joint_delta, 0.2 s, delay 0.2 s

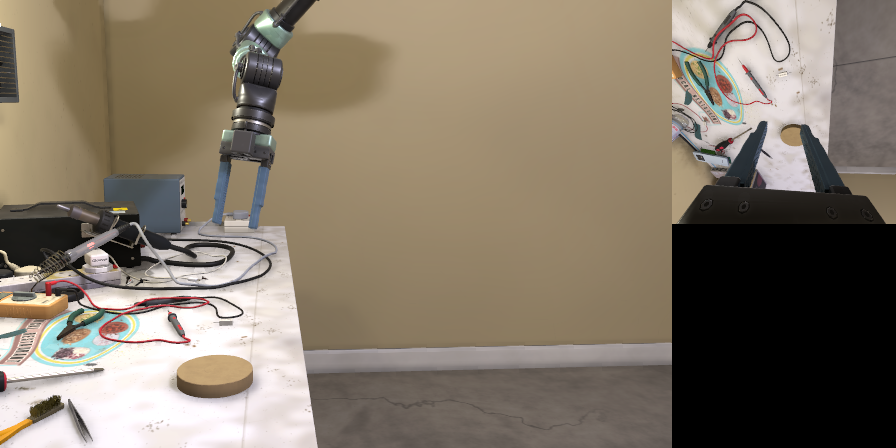R joints 77 49 -122 113 28 -68 24, 409 36 186, 32 9 -94, -49 87 -9, 48. Torso joints 821. Camera 1104 798 373, -77 -62 -19, -63 78 2

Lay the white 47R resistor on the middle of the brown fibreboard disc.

R354573386475344485357492
